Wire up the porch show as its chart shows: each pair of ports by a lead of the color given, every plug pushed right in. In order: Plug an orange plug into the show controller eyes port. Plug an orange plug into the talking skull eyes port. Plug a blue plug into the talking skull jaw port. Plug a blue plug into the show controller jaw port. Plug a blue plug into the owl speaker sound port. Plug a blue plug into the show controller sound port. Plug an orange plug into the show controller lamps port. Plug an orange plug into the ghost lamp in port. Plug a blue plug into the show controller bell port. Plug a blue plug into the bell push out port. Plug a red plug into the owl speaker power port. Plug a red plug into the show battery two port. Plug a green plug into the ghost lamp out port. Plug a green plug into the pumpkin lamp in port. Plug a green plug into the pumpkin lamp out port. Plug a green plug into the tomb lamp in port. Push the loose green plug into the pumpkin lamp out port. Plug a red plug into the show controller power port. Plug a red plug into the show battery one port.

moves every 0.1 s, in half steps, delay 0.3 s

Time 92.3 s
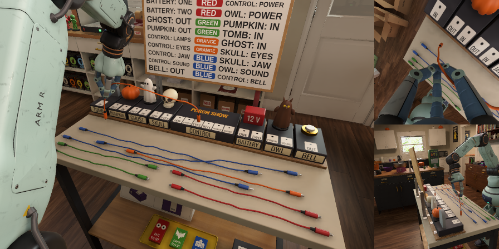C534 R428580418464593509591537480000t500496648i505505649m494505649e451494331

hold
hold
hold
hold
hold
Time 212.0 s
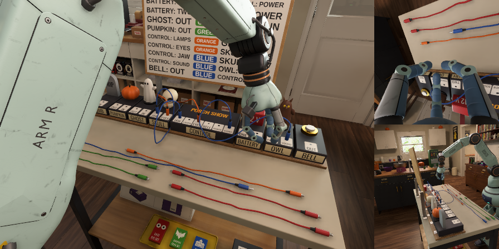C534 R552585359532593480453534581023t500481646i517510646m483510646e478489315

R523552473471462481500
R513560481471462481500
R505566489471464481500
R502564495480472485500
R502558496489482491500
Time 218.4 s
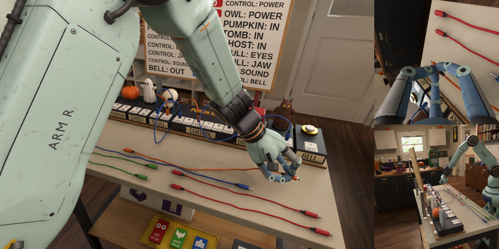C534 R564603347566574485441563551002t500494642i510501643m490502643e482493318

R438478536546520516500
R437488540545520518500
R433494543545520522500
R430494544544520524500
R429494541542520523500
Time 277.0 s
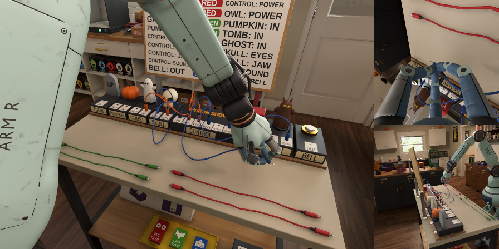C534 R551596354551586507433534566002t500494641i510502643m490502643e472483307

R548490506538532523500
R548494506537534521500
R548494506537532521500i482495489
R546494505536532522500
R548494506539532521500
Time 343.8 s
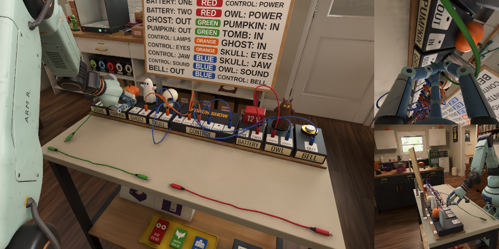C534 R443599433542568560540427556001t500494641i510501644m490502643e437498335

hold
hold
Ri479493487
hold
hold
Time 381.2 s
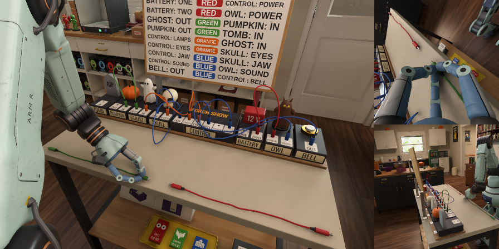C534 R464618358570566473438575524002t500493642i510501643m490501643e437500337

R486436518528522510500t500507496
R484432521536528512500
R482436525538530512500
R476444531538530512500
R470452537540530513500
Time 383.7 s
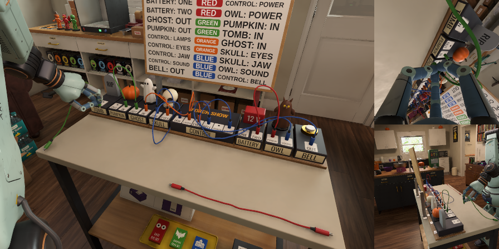C534 R418589419539574555533433567001t500494642i510502644m490502644e430490324

R522530555t500509495m520492487
R524528545t500510495i479492487m521492487
R521522536t500510494m521492486
R515516526
R507510514t500510494
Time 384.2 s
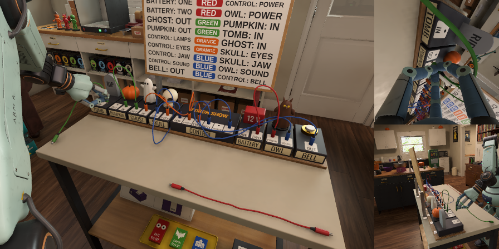C534 R419595437542568560540427556001t500495642i510502644m490502644e425501336

hold
R500500500
Rm522491486
hold
Ri478492486
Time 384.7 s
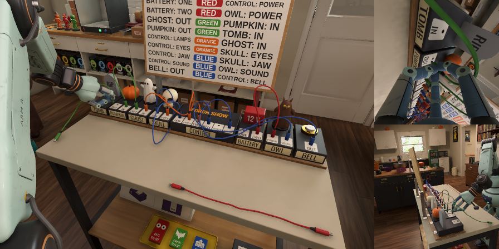C534 R421598441542568560540427555001t500495642i510502644m490502644e426506340

hold
hold
hold
R502502501499500502500i478491486
R504502506497500503500
R505502509497500503500t500511494
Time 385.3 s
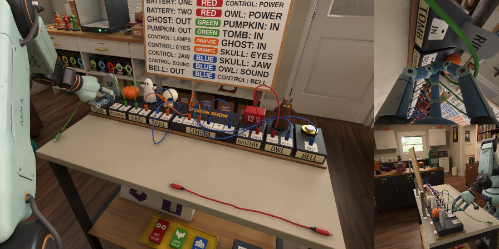C534 R421598441542568560539427555001t500495643i510502645m490502645e426506340

R505504509497500503500
R505504509497500503500
R507504510496500505500t500511493i478491485
R508504508m523491485
R507504505
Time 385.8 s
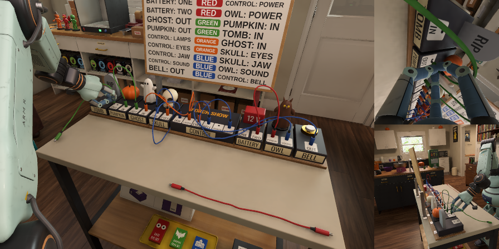C534 R422599443540571558541429557000t500495643i510501645m490502645e426507341

R505506504
R507508505i477491485
R505508502
R502506501
R499506497
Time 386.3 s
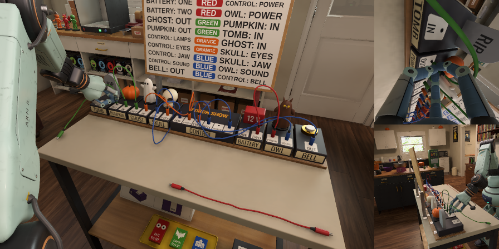C534 R424601445539572557542431558000t500495643i510501645m491502645e427508342

R499508497
R500508500
R500508500
R500508500
hold
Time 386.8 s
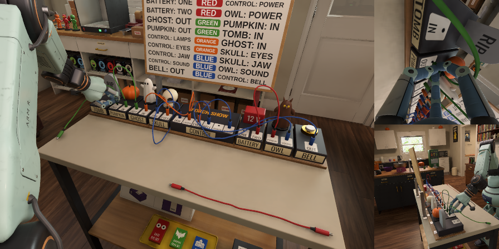C534 R424602445539572557542431558000t500496643i510502645m491502645e428508343

hold
hold
hold
hold
hold
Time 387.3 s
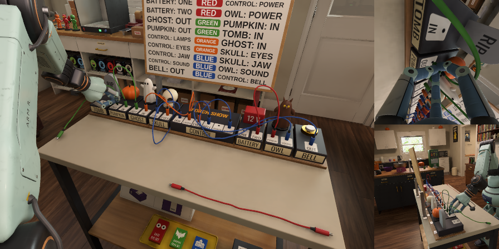C534 R424602445539572557542430558000t500496643i510502645m491503645e427508343

hold
Rt500514491i473488480m527487480
R500508500t500515490i472488478m528487478
hold
R501510498
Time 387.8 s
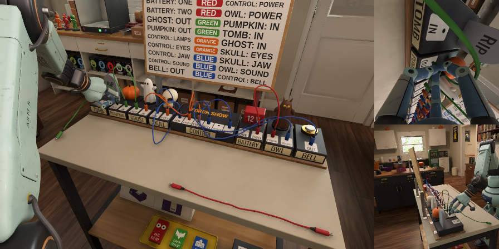C534 R424602445539572557542431558000t500496643i510502645m491503645e427508343

R501512498
hold
Rm528486478
R500510500
hold
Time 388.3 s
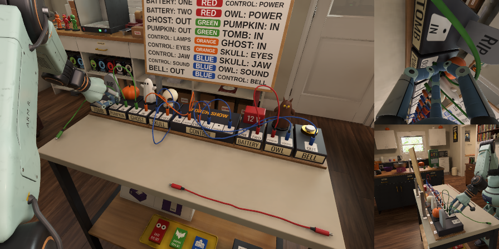C534 R424602445539572558542430558000t500497642i510502645m491503645e427509343

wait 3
R500510500
hold
hold
R500506500t500513492i473488480m527487480
R500500500t500504497i482493489m517493489
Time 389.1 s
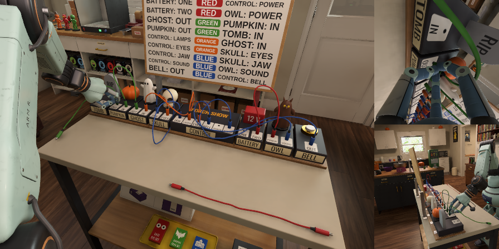C534 R424602445539572558542430558000t500497642i510502645m491503645e427509343

R500498500t500492502i497502498m502501498
R500496500497500501500t500487504i505506501m495506501
R502492501486496507500t500489504i505507502m494507502
R503486503477492512500i506507502m494506502
R505484504472488514500m497502501
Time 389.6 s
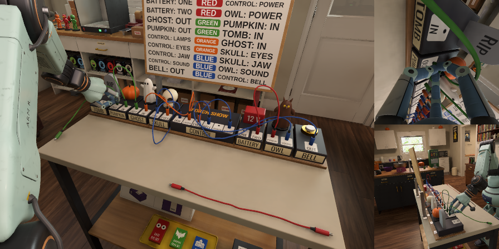C534 R424602445539572557542431558001t500494643i510502645m490503645e427508343

R505484504471488516500t500499500i502504501
R504484506471488516500m501499500
R502484505471488516500i500501500
R504486506471488516500i500499500
R505490509472488514500
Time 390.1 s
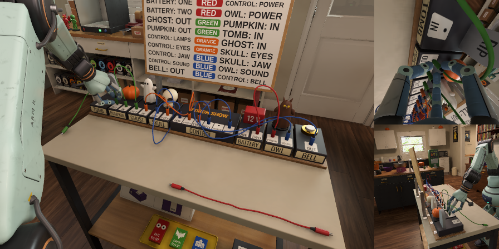C534 R425599445527586544544448574020t500483647i516510647m485509647e432508343

R508492512475488513500i499498500
R508496512477490512500i499499499
R506498507485494509500i499499499
Rm499501500
hold
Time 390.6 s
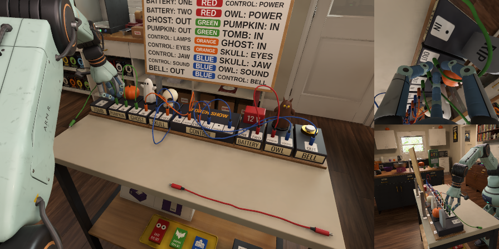C534 R425596446511597522540475588019t500483647i516510647m486508647e435516350

hold
hold
hold
hold
hold
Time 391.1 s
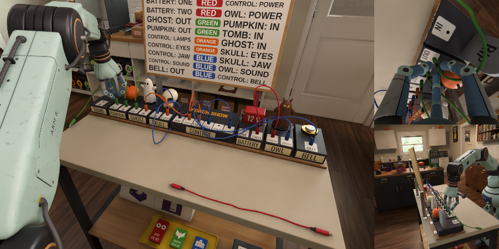C534 R426596447506599516538483591018t500483647i515509646m485508646e436521352

hold
hold
hold
hold
Rm500501501
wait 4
R497502503m499501500
R493502506t500505500i496498500m505497499
R494502504
R497502501t500505500i496498501m505497500
R500502500t500505500i496497500m504497500
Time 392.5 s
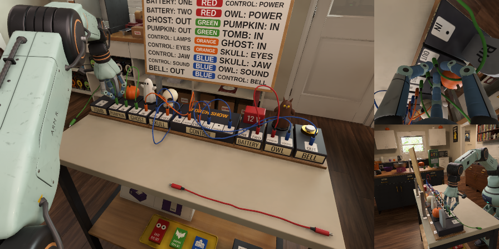C534 R425596447506599516538483591018t500483647i515509646m485509647e436521353

R501504498t500505500i496497500m504497500
R502504496t500505500i495497500m505497500
R502504496t500500499i495497500m501500500
R503510497t500504498i496498498m505497497
R503514497t500508497i492495495m510494495
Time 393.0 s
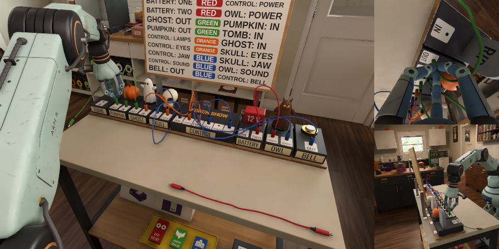C534 R425597447506598516538483591004t500491647i509505647m491505647e435522353

R502516496t500511495i488493492m513492492
R502520496i487492492m514491492
R502524496
R499526497
R498524499
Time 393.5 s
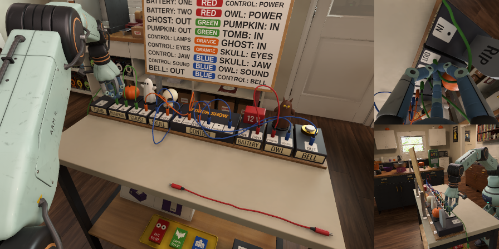C534 R425597447506598517538482591001t500494646i508505647m492506647e436521352

R499526497
R501526498
R501526498
hold
hold
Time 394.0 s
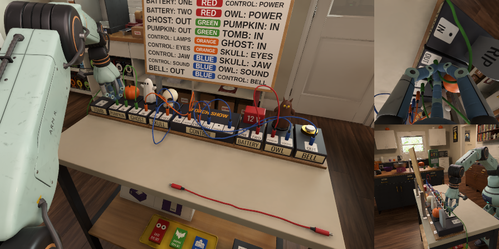C534 R425599446506598518538481590001t500494646i508505647m492507647e436520352

hold
hold
hold
hold
hold
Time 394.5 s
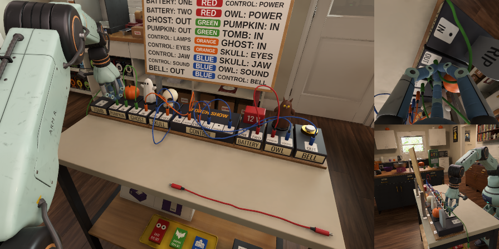C534 R425599446506598518538481590001t500494646i508505647m492507647e436520352

hold
hold
hold
hold
hold
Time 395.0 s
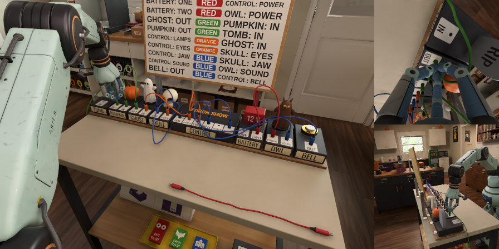C534 R425599446506598518538481590001t500494646i508505647m492507647e436520352

hold
hold
hold
hold
hold
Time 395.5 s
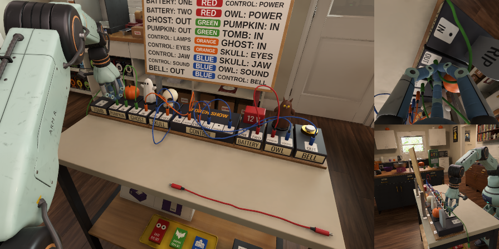C534 R425599446506598518538481590001t500494646i508505647m492507647e436520352

hold
hold
hold
hold
hold
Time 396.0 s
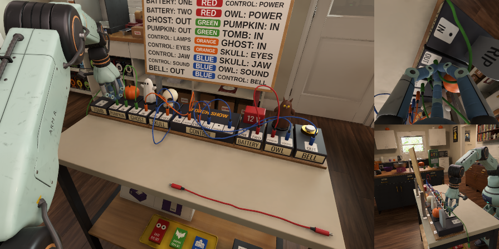C534 R425599446506598518538481590001t500494646i508505647m492507647e436520352

R501516498t500507496i489493493m512490493
R501508498t500500498i496497496m504495496
R500502500t500491500i505502499m495500499
R499496497t500488501i508505500m492503500
R496488489t500489501i509505500m491503500
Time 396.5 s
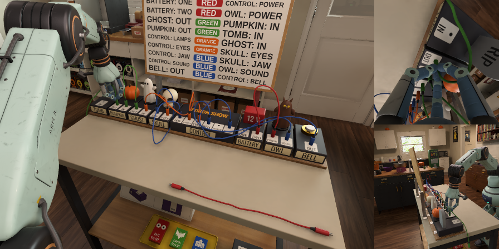C534 R425599446506598517538482591002t500494646i508505647m492507647e436520352

R493482482i506504501m492503501
R487480470t500499500i504503500m494503500
R482476457i501501500m498501500
R478466445m501500500
R476458439501502498500i499499500m502499500
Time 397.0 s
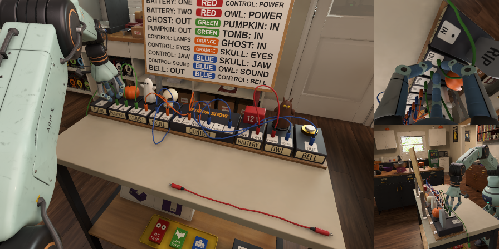C534 R424596443506598516539483591023t500481646i517510646m483509647e436517350

R471462437506512496500
R463472440511520494500
R450478454513524490500m501500500
R437480470513526490500
R427482483515528491500
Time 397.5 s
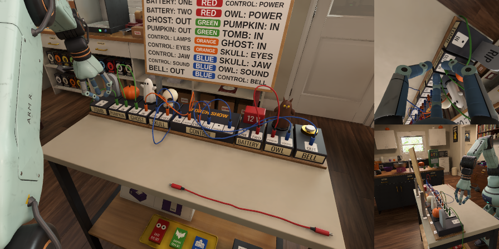C534 R417587428509598520543478587023t500481646i517510646m483510646e435501338

R431484489515526491500
R457492494509516495500
R486500498
hold
R500500500500500500500
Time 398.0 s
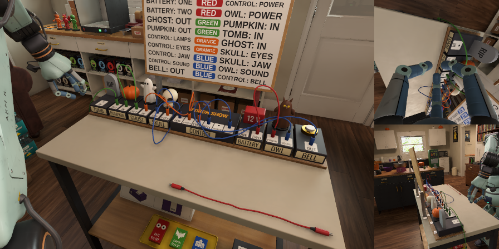C534 R400582421523593529560463571022t500481646i517510646m484510646e426497331

hold
R500500500
hold
hold
hold
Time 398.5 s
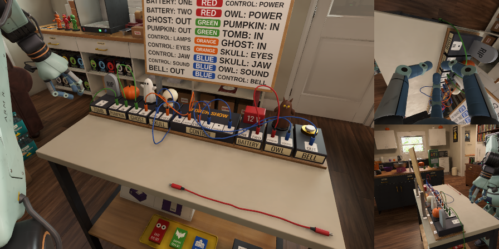C534 R400582421524593529560463570022t500481646i517510646m484510646e425497331

hold
hold
hold
hold
hold
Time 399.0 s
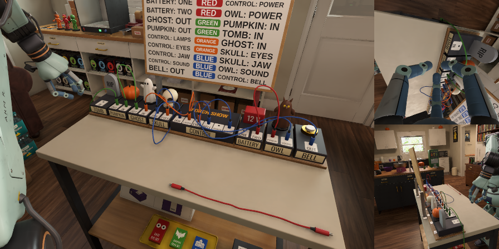C534 R400582421524593529560463571022t500481646i517510646m484510646e425497331

hold
hold
hold
hold
hold
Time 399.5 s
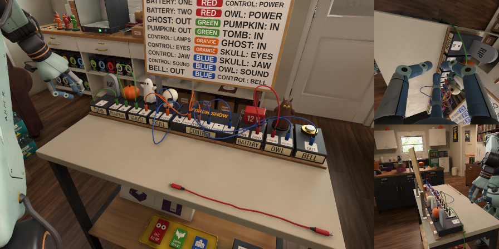C534 R400582421524593529560463571022t500481646i517510646m484510646e425497331

hold
hold
hold
R512496532497488501500t500491500i507504500m492504500
R525492563495476502500
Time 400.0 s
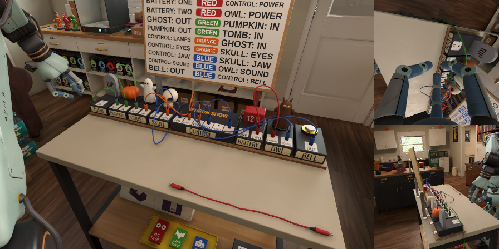C534 R400582421524593529560463571022t500481646i517510646m484510646e425497331

R529496574495472502500t500493500
R528500571497472503500
R525504563497474503500m499501500
R522508555499478502500
R518508547499482502500
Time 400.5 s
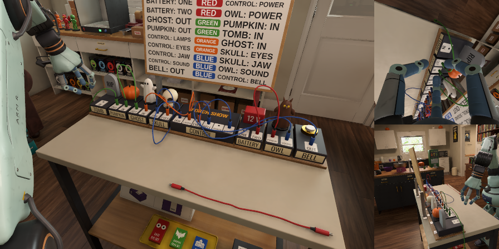C534 R405581434518594529548466581038t500473646i523513646m476513646e426502337

R513506536499486502500
R507504518499492502500
hold
R502500501
hold
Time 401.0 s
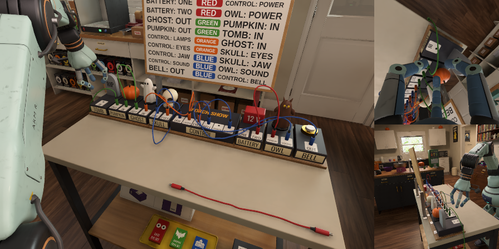C534 R409582447510595529534469589039t500472647i524513646m476514646e428513346

hold
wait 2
R502518505508500497500
R506534511514500493500
R507540514516500494500
R505538513512500497500
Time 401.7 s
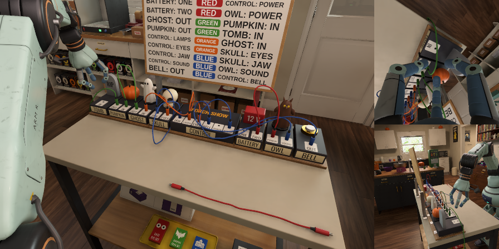C534 R410582447510595529533469589039t500472647i524513646m476514646e428513346

R507538514508500497500
R507536514
R505532513
R504524511
hold
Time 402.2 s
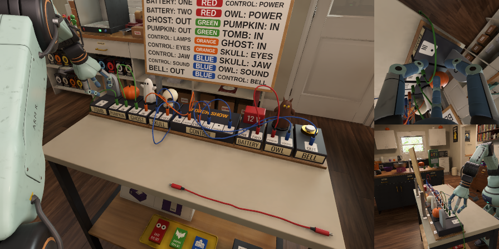C534 R412592451515591539532458585039t500472647i524514646m476514646e428514347

R502504501
R500500500
Rt500505500i496498500m504498500
hold
Rt500505500m504498500
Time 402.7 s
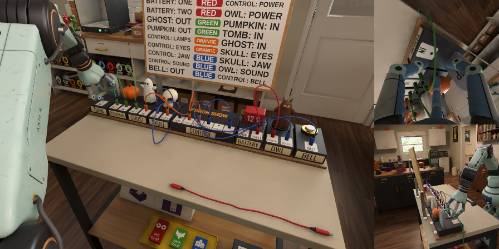C534 R413598453515591540532458585039t500472647i524514646m476514646e428517349

Rt500505500i496498500m504498500
Rt500505500m504498500
Rt500505500i496498500m504497500
Rt500505500i496498500m504497500
Rt500505500i496498500m504497500
